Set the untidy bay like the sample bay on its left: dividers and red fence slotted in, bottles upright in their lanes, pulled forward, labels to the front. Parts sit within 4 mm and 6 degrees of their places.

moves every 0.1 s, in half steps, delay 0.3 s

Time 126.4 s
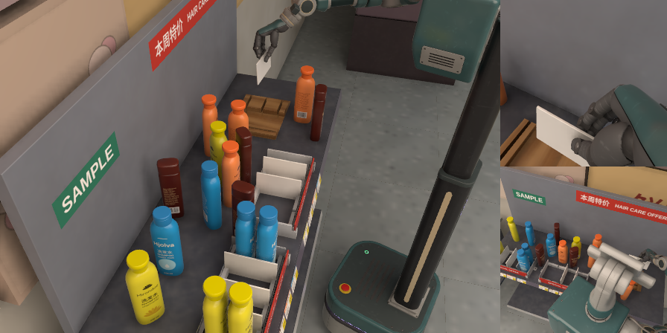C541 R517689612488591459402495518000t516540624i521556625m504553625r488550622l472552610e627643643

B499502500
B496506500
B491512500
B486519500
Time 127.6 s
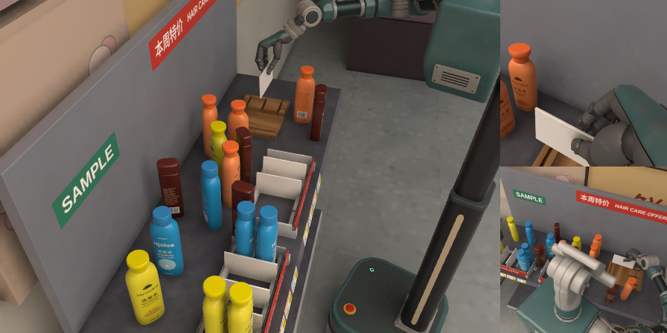C541 R519689583488590459402495519000t516540624i522555625m504553625r488551621l472552610e629643614

B458558499
B457560499
B457561498
B457561498
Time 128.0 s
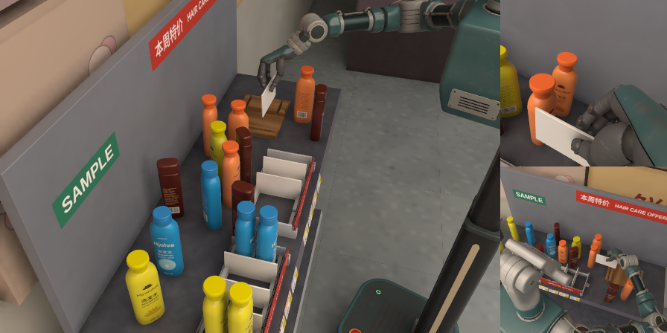C541 R520689555488590459402495519000t516540624i522555625m504553625r488551621l472552610e630643585

B457560499
B457559499
B459557499
B461555499
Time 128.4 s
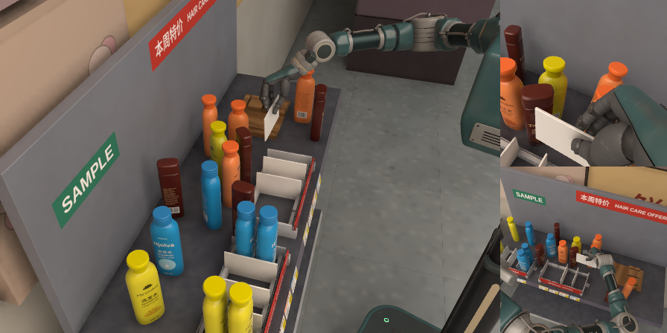C541 R521689524487590459402495519000t516540624i522555625m504553625r488551621l472552610e632643554

B463552499
B465549499
B468544499
B472539499
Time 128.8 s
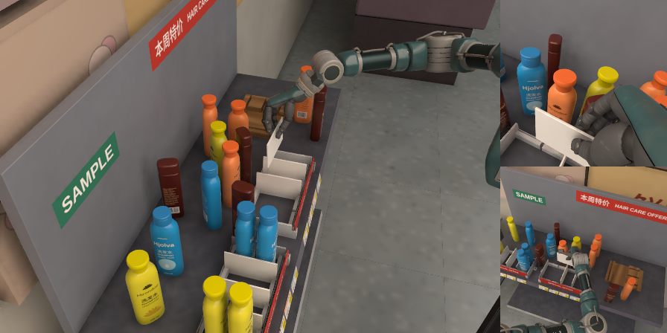C541 R522689496487590459402495520000t516540624i522555625m504553625r488551621l472552610e633643526

B475534499
B479529499
B484523500
B489517500
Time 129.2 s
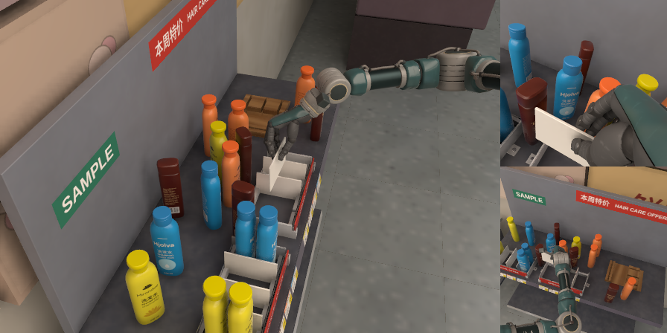C541 R523689475487591459402495520000t516540624i522555625m504553625r488551621l472552610e634643505

B493510500
B496504500
hold
hold
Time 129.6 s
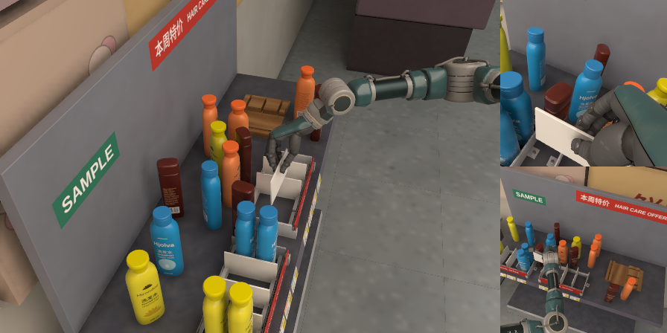C541 R523689466487591460402495520000t516540624i522555625m504553625r488551621l472552610e634643495

hold
hold
hold
hold
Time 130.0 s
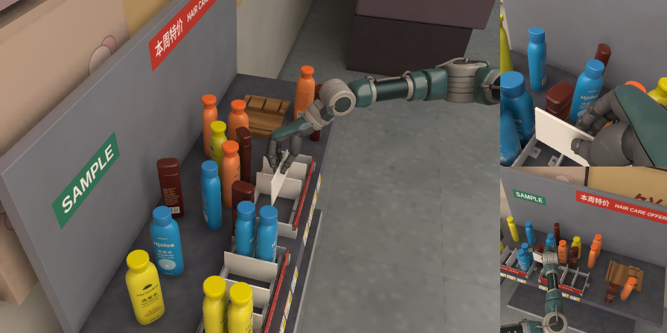C541 R523689466487590459402495520000t516540624i522555625m504553625r488551621l472552610e634643495

hold
hold
R500498507502516499500
R500498519502532499500
R502498529502550499500
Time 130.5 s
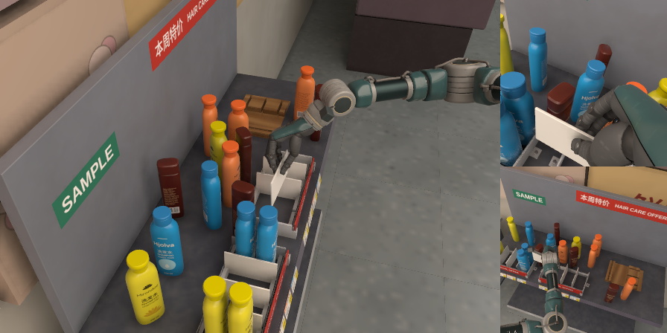C541 R523689466487590459402495520000t516540624i522555625m504553625r488551621l472552610e634643495

R500500538501562497500
R499504536502568499500
R498512530502570499500
R498526520503572498500e469538470
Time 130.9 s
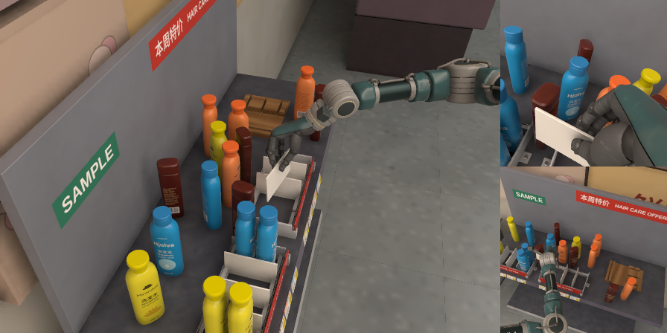C541 R523689471479591465410496544000t516540624i522555625m504553625r488551621l472552610e636645495

R499540510502574496500e459540462
R501548502503574498500e450542454
R501548502503572498500
R501548502502570496500
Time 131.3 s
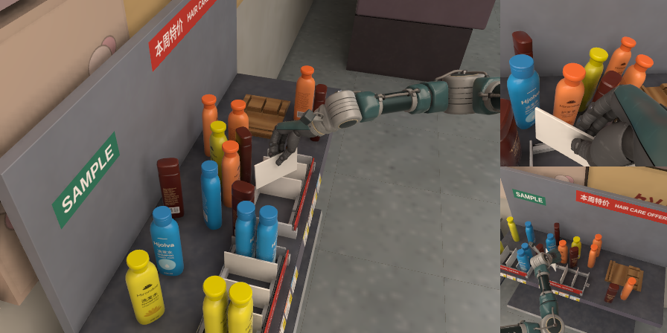C541 R522693478466592480443497582000t516540624i522555625m504553625r488551621l472552610e631653489

R501548502502568496500t499516494m500497498
R500554500502558496500
R499558498501544497500e455516451
R501556497501524497500
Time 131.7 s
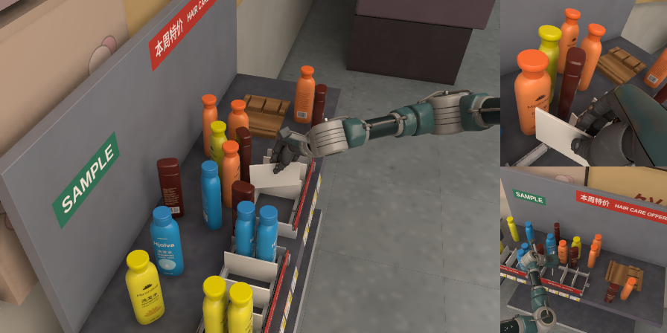C541 R522703480463593500490496599000t516540624i522555625m504553625r488551621l472552610e619661478

R502546499502510499500
R503530498
hold
hold
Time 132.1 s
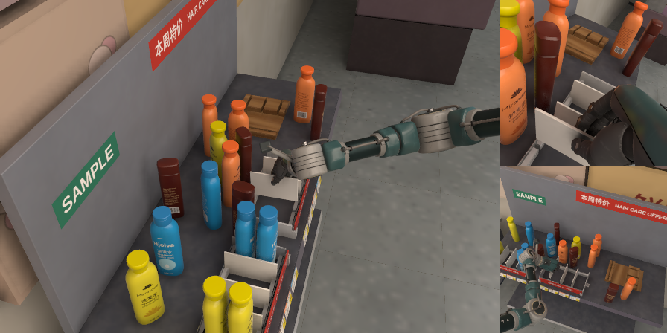C541 R521715481466594510517496598000t515540624i522555625m504553625r488551622l472552610e613664470

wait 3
R502498499
hold
hold
R501500497
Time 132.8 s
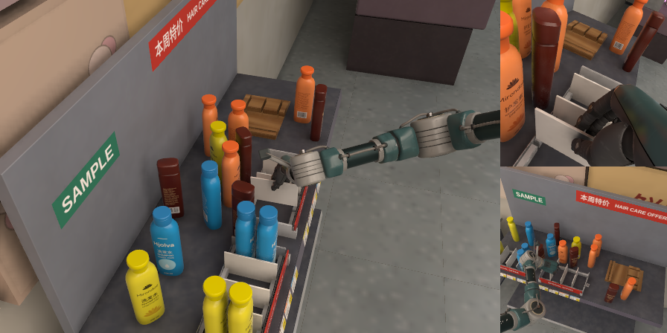C541 R521718481466594510517495598000t515540624i522555625m504553625r488551622l472552610e613665469

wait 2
R500502496502496499500
R499506494504494500500
R497508492506492499500
R497508492504492500500
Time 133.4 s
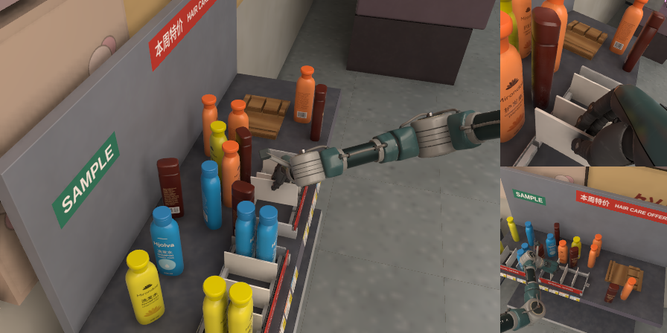C541 R521718481466594510517495598000t515540624i522555625m504553625r488551622l472552610e614665469

R500508496
R503508498500500500500
R502508499500504500500
R499508498
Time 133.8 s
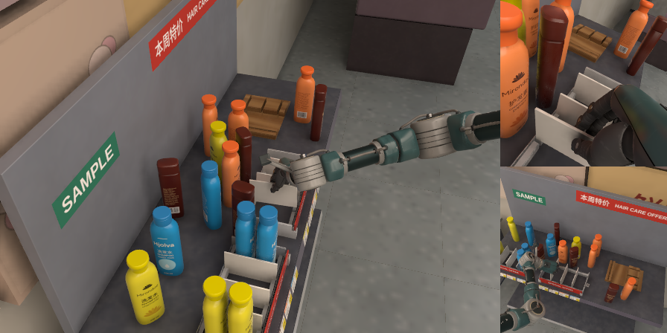C541 R521720481466593511512492599000t515540624i522555625m504553625r488551622l472552610e614666469

R496508498
R496508498502500503500
R501508497504498507500
R505508497503496508500
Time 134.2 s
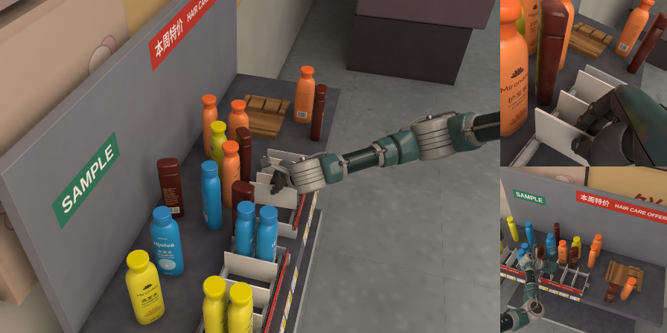C541 R521722481466593512513492599000t515540624i522555625m504553625r488551622l472552610e613666468

R508508497503498508500
R507510496503500508500
R506508494501500506500
hold
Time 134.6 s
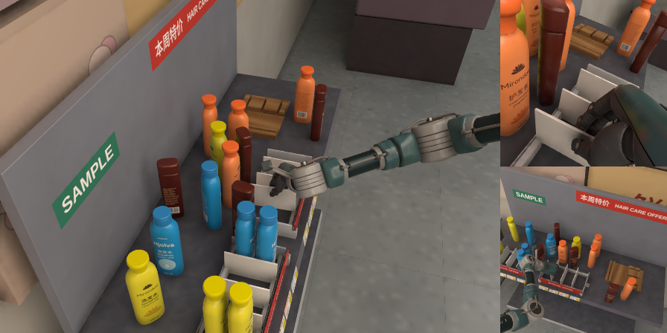C541 R521724481462592513512491599000t515540624i522555625m504553625r488551621l472552610e615668468

hold
R501506497
R502512496501500502500
R502512496
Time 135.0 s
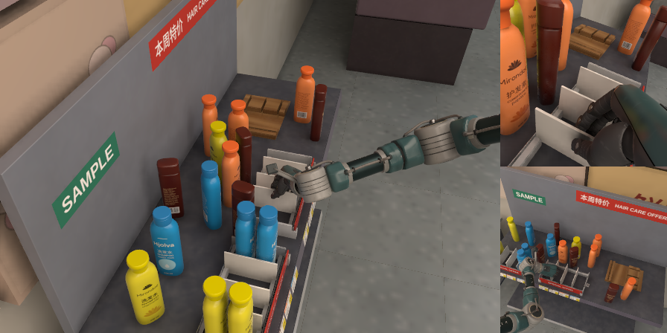C541 R522725481459590513513491599000t515540624i522555625m504553625r488551621l472552610e617669468

R502508496t499512496i499492497m500498500
Rt500504499i500497499m500499500r500499500
Rt500499500i500501500m500501500r500501500l500501500
Rt500499500i500502500r500502500l500502500
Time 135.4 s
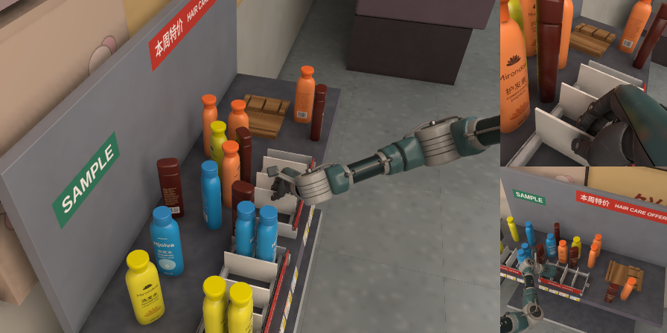C541 R522727480458590514513491599000t515540624i522555625m504553625r488551621l472552610e617669467

R502500499t500499500i500502500m500502500r500502500l500503500
Rt500498500i500502500m500503500r500503500l500503500
Rt500494500i500505500m500506500r500507500l500506500
Rt500493500i500506500m500507500r500508500l500510500
